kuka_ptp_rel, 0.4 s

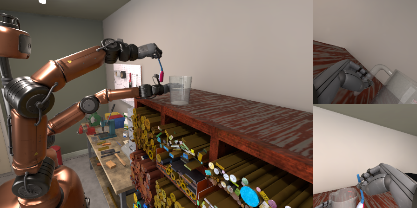R joints 14 1 39 77 -68 31 96, 540 -176 887, 81 42 -40, 58 -66 48, 0, tips 14 33 104, 19 46 105, 4 43 105, -8 37 47. L joints -29 59 -14 35 97 -12 -13, 771 -70 722, 69 -72 4, -72 -69 -1, 4, tips 13 -30 105, 18 -47 105, 3 -45 105, -11 -45 103. Torso joints 574. Camera 125 -870 874, 49 83 -25, 86 -51 0

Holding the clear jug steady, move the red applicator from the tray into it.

R: PTP_REL {A1 -17.39, A2 22.06, A3 3.80, A4 -30.85, A5 -11.72, A6 12.69, A7 -10.56}
R: SET_index({index_x 0.3, index_y -1.2, index_z -0.8})
R: SET_middle({middle_x -0.1, middle_y -1.3, middle_z -1.0})
L: PTP_REL {A1 -0.29, A2 -0.40, A3 -0.87, A4 0.78, A5 -0.80, A6 0.33, A7 1.53}
L: GRIP(0.0)
